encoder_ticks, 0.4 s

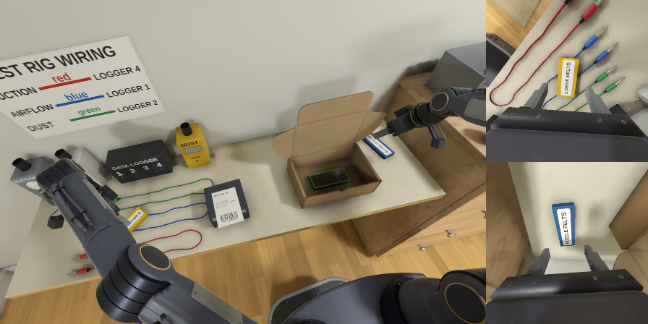R joints 12 16 -7 97 -7 36 -25, 530 -362 85, 46 6 -88, -12 99 0, 69. L joints 30 48 4 30 -20 91 -86, 553 551 82, 0 0 -100, 83 56 0, 74. Torso joints 380. Base. Camera 160 212 692, 58 -11 -81, -31 -94 -10
2179,2231,1973,3152,1973,2454,1762,69,2387,2599,2090,2393,1818,3088,1074,74,380,0,0,2048

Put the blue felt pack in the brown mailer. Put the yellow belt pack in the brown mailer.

2209,2272,1977,3182,1988,2380,1734,69,2402,2609,2089,2453,1821,3018,1088,74,380,0,0,2048
